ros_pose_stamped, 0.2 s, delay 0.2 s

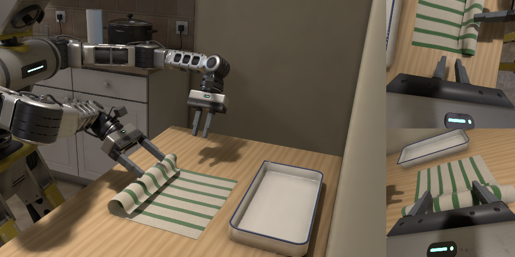R 478 -86 76, 85 -17 -50, -19 -98 0, 99. L 570 97 106, -10 -52 -85, -98 19 0, 22. Base. Camera 790 -996 541, -20 91 -35, 97 23 4
right_pose: {position: {x: 0.4784, y: -0.0861, z: 0.0757}, orientation: {x: 0.861, y: -0.084, z: 0.499, w: 0.050}}
right_gripper: {position: 0.0992}
left_pose: {position: {x: 0.5698, y: 0.0966, z: 0.1058}, orientation: {x: 0.614, y: -0.740, z: 0.175, w: 0.213}}
left_gripper: {position: 0.0223}
base: {forward: 0.0000, left: 0.0000, turn_left: 0.000}

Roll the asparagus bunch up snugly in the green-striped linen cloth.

right_pose: {position: {x: 0.4844, y: -0.0878, z: 0.0568}, orientation: {x: 0.863, y: -0.081, z: 0.496, w: 0.049}}
left_pose: {position: {x: 0.5704, y: 0.0967, z: 0.1044}, orientation: {x: 0.614, y: -0.740, z: 0.175, w: 0.213}}
base: {forward: -0.0001, left: 0.0000, turn_left: 0.000}
